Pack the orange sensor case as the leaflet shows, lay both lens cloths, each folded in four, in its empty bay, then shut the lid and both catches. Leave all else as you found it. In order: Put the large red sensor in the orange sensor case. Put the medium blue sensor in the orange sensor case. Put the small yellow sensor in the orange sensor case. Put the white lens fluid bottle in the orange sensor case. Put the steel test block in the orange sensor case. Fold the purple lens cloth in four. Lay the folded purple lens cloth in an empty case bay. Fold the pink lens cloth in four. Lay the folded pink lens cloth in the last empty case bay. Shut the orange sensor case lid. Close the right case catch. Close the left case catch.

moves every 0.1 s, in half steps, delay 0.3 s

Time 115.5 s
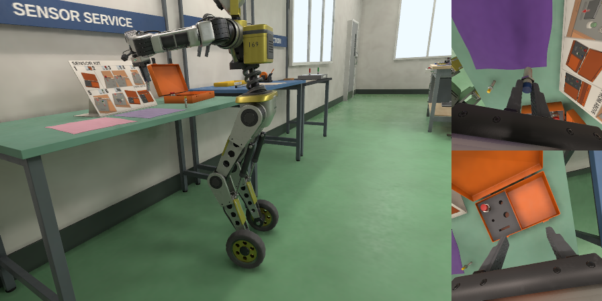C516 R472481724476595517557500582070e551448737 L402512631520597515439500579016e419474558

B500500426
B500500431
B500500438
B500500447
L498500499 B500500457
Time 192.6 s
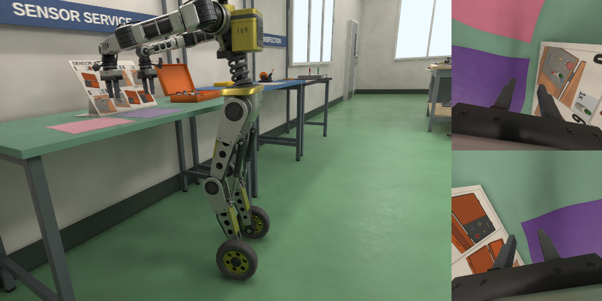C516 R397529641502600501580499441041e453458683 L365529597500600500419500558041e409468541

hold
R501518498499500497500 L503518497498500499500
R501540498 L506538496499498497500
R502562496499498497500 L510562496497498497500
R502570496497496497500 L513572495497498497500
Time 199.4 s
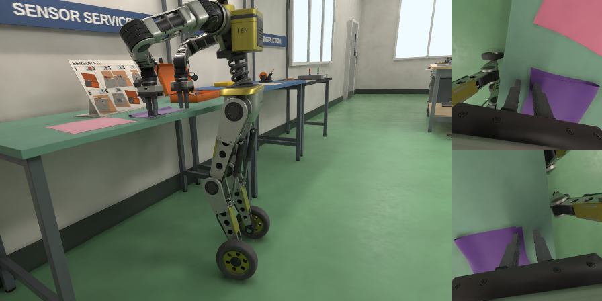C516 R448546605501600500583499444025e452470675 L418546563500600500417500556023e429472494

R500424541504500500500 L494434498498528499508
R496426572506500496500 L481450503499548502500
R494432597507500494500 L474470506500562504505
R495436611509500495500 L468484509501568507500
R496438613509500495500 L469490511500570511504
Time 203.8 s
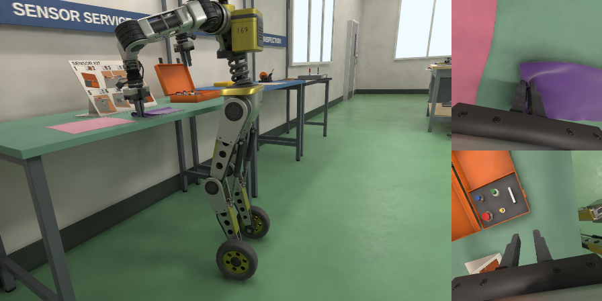C516 R450495676512598518583500444025e495439717 L403548570504600506555493583005e422471502

L507506509502500496500
L506506507
hold
hold
hold
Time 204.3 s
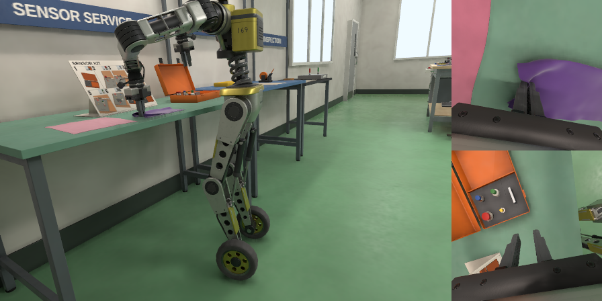C516 R449495676512598518583500444025e495439717 L404548572504600507555492583003e422472502

L506498507500500500500
L507488509
L507476509499500502500
L507464509497502503500
L509456515495502502500
L513452521495500502500
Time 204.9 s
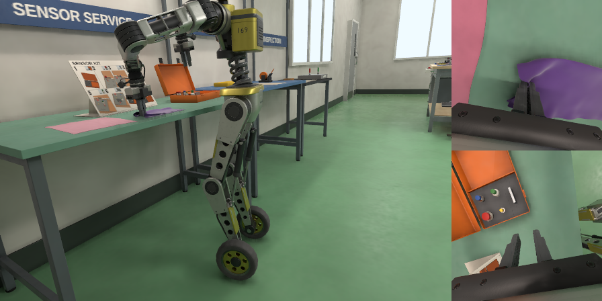C516 R449495676512598518583500444025e495439717 L404547573505600507555492583003e422472503

L515448526495500502500
L519448527494500504500
L516458524
L510472517497500501500
L505486509
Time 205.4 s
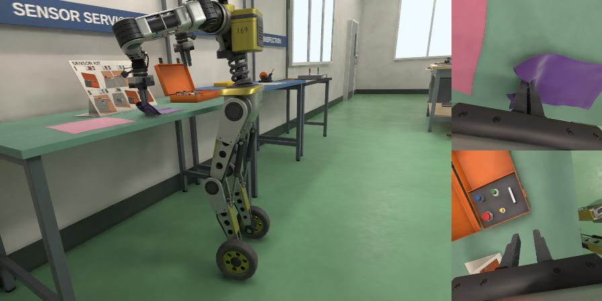C516 R449495676512598518583500444025e495439717 L408535577502600503555496583003e419469505

hold
hold
hold
L509494515497500501500
L520486534497500503500
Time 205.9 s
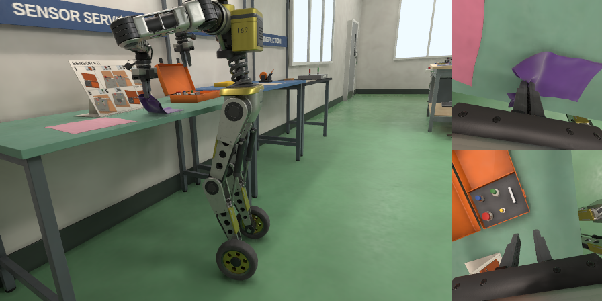C516 R449495676512598518583500444025e495439717 L410528581501600501555499583003e416467509

L531482552497500503500
L539486562495498502500
L543496568495498502500e476506585
L543510568494500504500
L540522564
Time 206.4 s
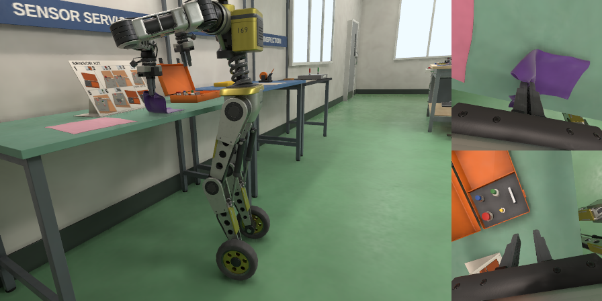C516 R449495676512598518583500444025e495439717 L415526589499600499555502583003e414468516

L536534558497500503500
L531544550496500505500
L527550539494500504500
L518550529495500502500
L513548521497500503500
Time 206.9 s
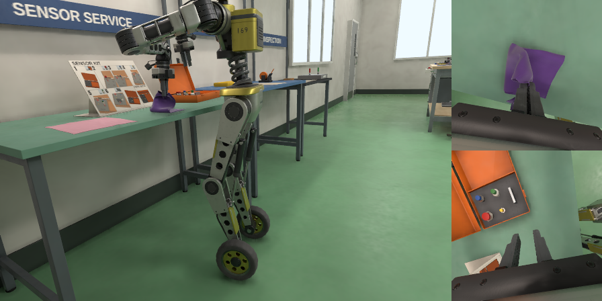C516 R449495676512598518583500444025e495439717 L426531606496600494555507583003e410472538

L508538512
L504526506499500502519
L501514503
hold
hold
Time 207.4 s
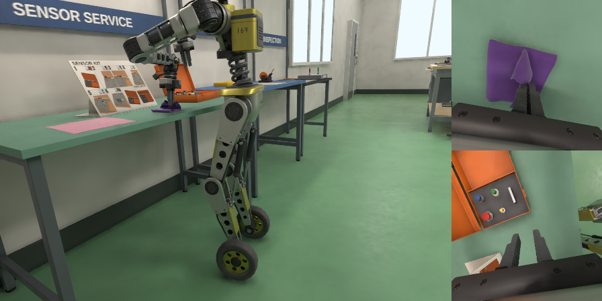C516 R449495676512598518583500444025e495439717 L430543612494599490554512583004e413479549

L502500501
L505504509506500496500
L510508517509500493500
L514508523512500492503
L518504529514500493500
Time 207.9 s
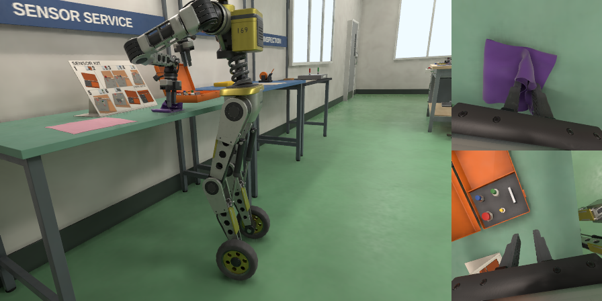C516 R449495676512598518583500444025e495439717 L431544613494599490554512583022e413479550

L520500530509500495497
L519496527
L512496518
hold
L500500500
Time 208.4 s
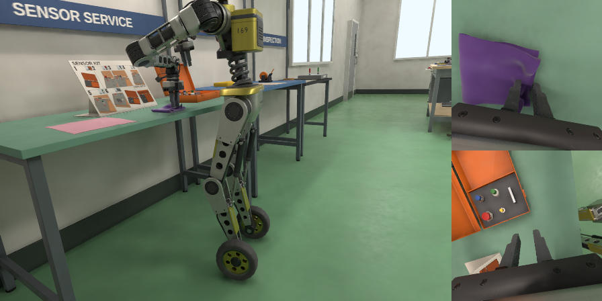C516 R449495676512598518583500444025e495439717 L435545619500600499555501584022e414482550

hold
L500500500500500500503
hold
hold
L501476503
R499502497500498500503 L500450504500502500500
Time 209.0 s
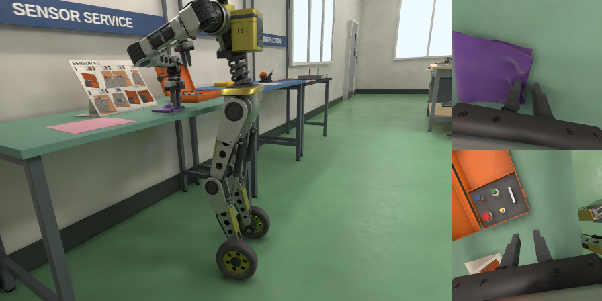C516 R449495676512598518583500444025e495439717 L436545621500600499555501584024e415482553

R492512482498488499500 L486434492500514500500
R483526458497474501505 L468432474499526497500
R471542429495460502500 L443440448497542497500
R466552410492448503507 L425450430495556496500
R463556400491440505500e421518456 L416454420495562496500
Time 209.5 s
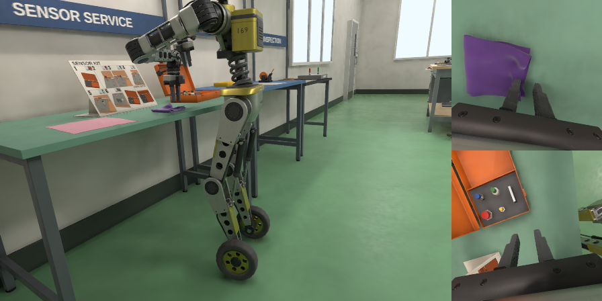C516 R449496675512598518585500447028e493440716 L435536621499600500558501581025e413478552

R463554396491438505506e421518450 L417452418493564497500
R464552392492438503500e420524441 L421452418492564499500
R463550390490438502504e426530437 L424450417490564498500
R464546388490438502500e430530428 L426448413490566498500
R464544388491438501500e438530425 L429448410489566500500
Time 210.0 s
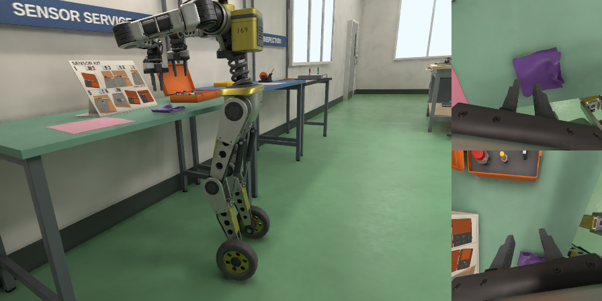C516 R440509652501599515600501492046e474444706 L416521603501600495590501544025e409465534

R462542387492438499500 L432446409489564500500
R460540388491438496500 L434446408489564500500
R458536387492438492500 L437446407491564501500
R458530392495442491500 L442448409493562501500
R465522412496454494500 L456458428493550501500
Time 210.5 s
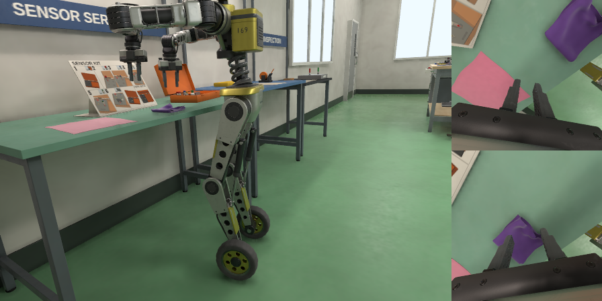C516 R430521622494600506588502548050e455452686 L396507580497599487599501486025e411454516

R474514442497468497500 L473470450495534502500
R487508473499482497500 L486484477497516501500
R495502491
hold
hold
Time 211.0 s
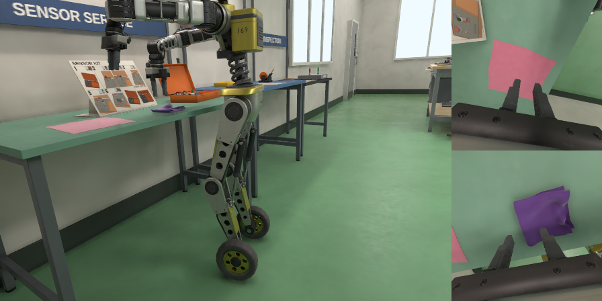C516 R420529597500600500557500582050e446459663 L383495559489598484581500441025e418449502

hold
hold
R501518503503500499500
R502540505
R506560507506498496500
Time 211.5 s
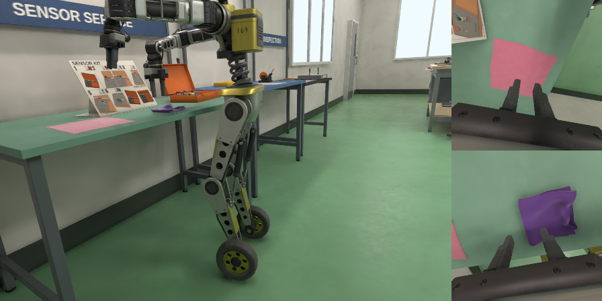C516 R420529596500600500555500584050e446459662 L382495558488598484580500440025e419448501

R506570507509498495500
R505560504
R501542503
R499526502
R500518500
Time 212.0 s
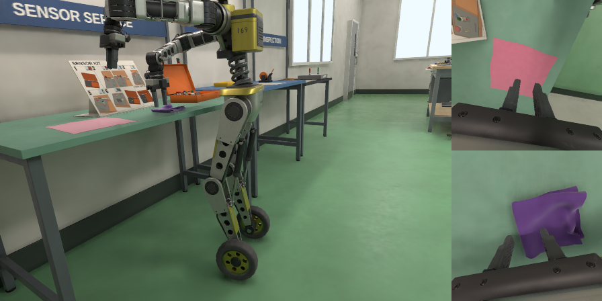C516 R421542597503600505554494584050e446465659 L382495558488598484580500440025e419448502

hold
hold
hold
hold
R498502499
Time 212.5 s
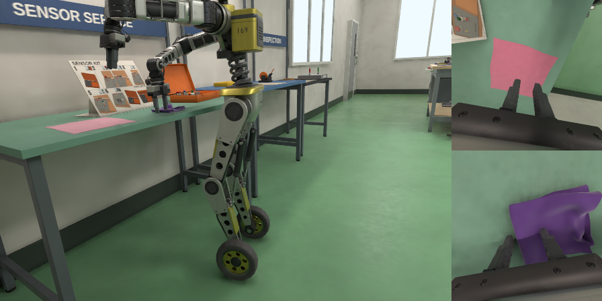C516 R421548598503600505554494584050e447469657 L382495558488598484580500440025e419448502

hold
R499502497
R499504497500500500488
R500504500
R503502503501500498485
R504504506
R504504506502500501490
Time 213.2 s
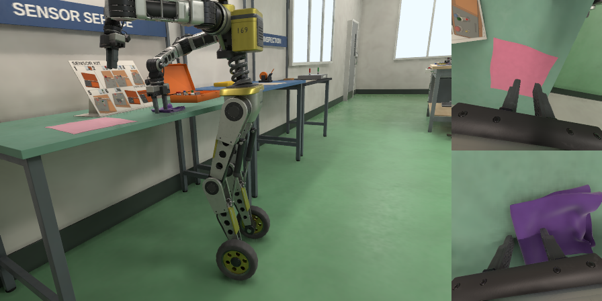C516 R421548597503600505554494584040e447469657 L382495558488598484580500440025e419448502

R505504509503500499490
R506506511503500499492
R508506512503500499492 L500500500
R508506512503500497494
R506506511503500497494
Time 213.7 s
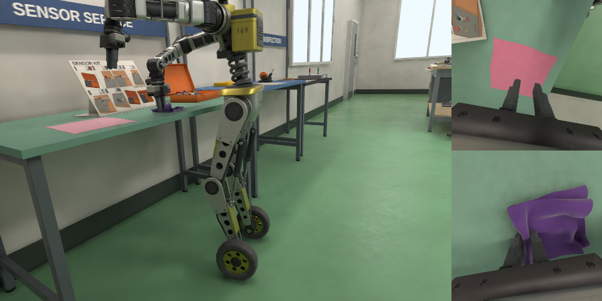C516 R421548598504600506554493584016e447469657 L382495558488598484580500440025e419448501

R505508513
hold
hold
R505510509
hold
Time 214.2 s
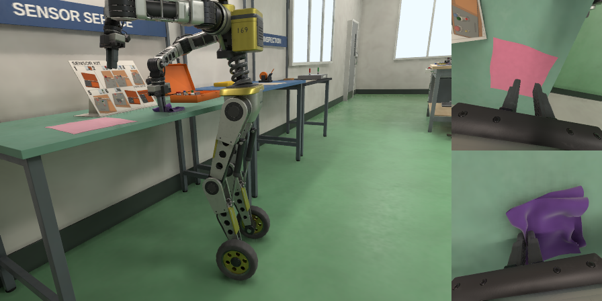C516 R422547599504600507553492584006e447468658 L382495558488598484580500440025e419448501

hold
R506498511501502498500
R507486516
R508472518500500500500
R507456514497500501500
R509436515496500500500
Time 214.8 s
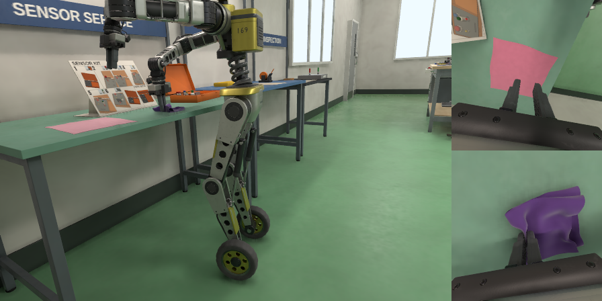C516 R423546600504600507554492584004e447468659 L382495558488598484580500440025e419448501

R512422518495500502500
R512412518494500504500
R512408518495500502500
R510408517497502501500
R511414520
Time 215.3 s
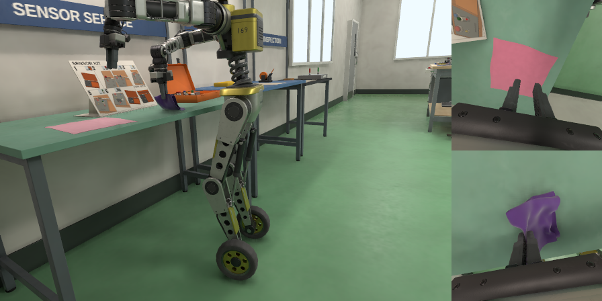C516 R425533604502600504554496584004e447460668 L382495558488598484580500440025e419448501

R515428537501506498500
R520444560501514498500
R529460588501524498500
R534470605502528496500
R535474614500532494500
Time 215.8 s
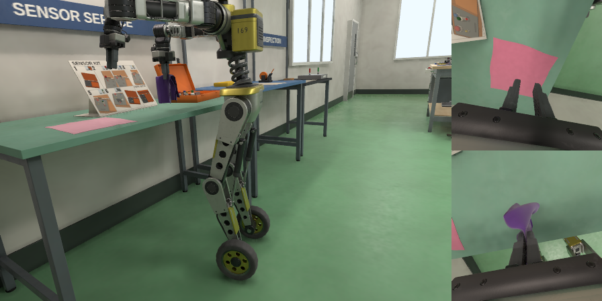C516 R429508612501600501557499582004e451447678 L382495558488598484580500440025e419448501

R534476616500534494500
R536478617502534494500
R534478616502534494500e598488573
R534480616500536494500
R535482614499538493500
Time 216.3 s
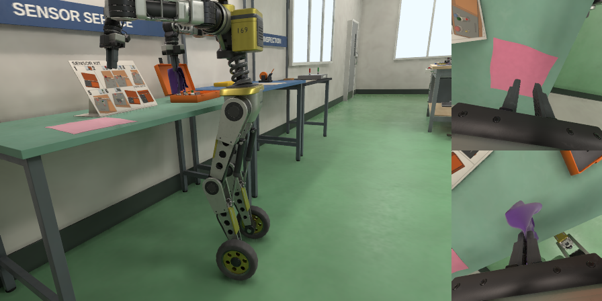C516 R438500641505600500577496563004e468443702 L382495558488598484580500440025e419448501

R536484617499538493500
R536486617500538494500
R534488616500538496500
R535490614499540497500
R539496616501540498500
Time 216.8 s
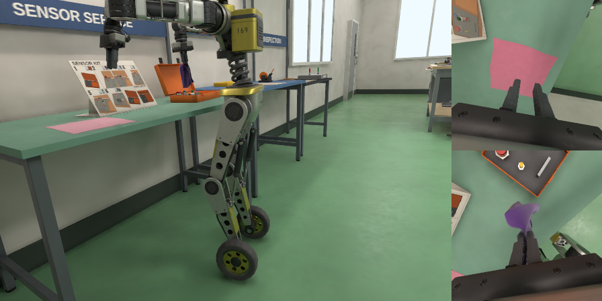C516 R448495672509600497594492533004e496443718 L382495558488598484580500440025e419449501

R541500616501538498500
R541502615502538501500
R542506613504538502500
R547512612506536502500
R547516610507536505500
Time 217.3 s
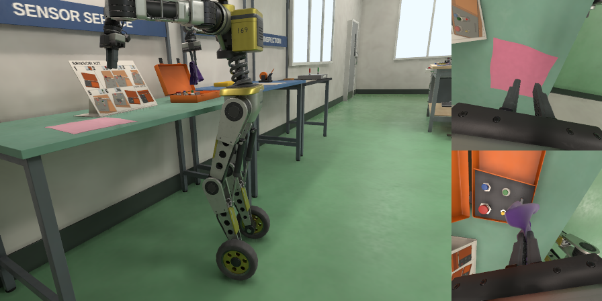C516 R459493703509599492600491498004e522447721 L382495558488598484580500440025e419449501

R549520611510534506500
R552522606513532505500
R542520582511524505500
R528516557507516503500
R514508530506508502500
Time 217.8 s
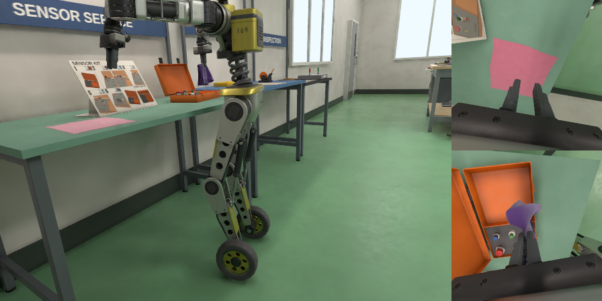C516 R472497733503600496593496465004e539450718 L382495558488598484580500440025e419449501

hold
hold
hold
hold
hold
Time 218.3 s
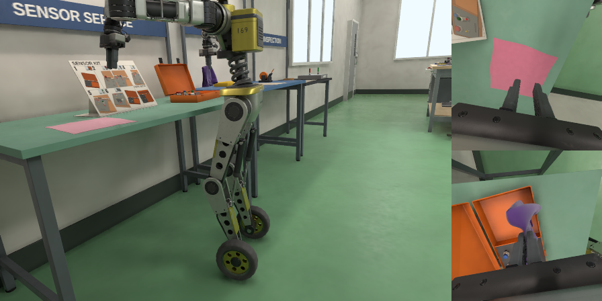C516 R478500743501600501589500455004e544450716 L382495558488598484580500440025e419449501

hold
R498500499
hold
hold
hold
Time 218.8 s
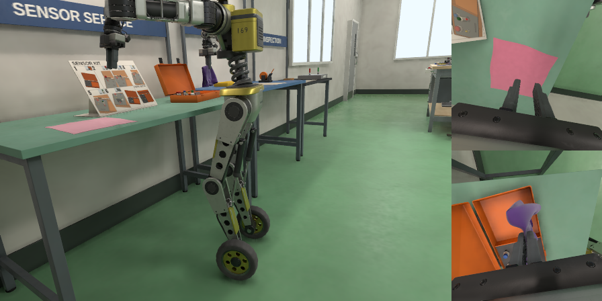C516 R477500743501600501589500455004e544450717 L382495558488598484580500440025e419448501

hold
hold
hold
hold
hold
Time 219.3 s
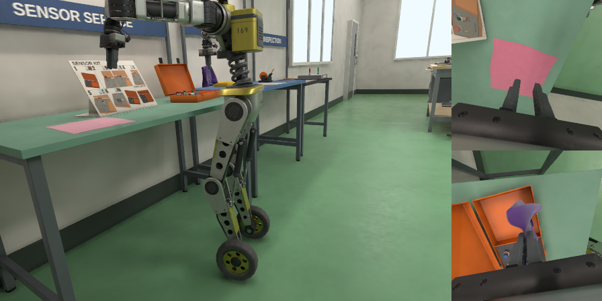C516 R477500743501600501589500455004e544450717 L382495558488598484580500440025e419448501

hold
hold
hold
hold
hold
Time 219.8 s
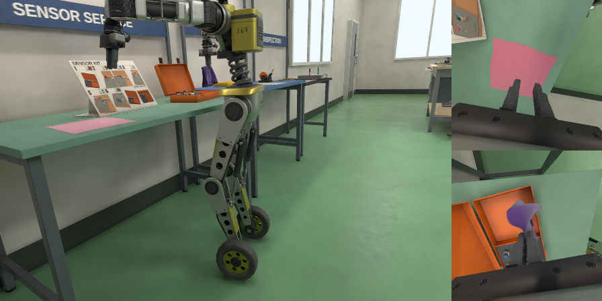C516 R477500743501600501589500455004e544450717 L382495558488598484580500440025e419449501

hold
R498516499
R498536499
R496554498498500499500
R494564498
R490566502498500499500
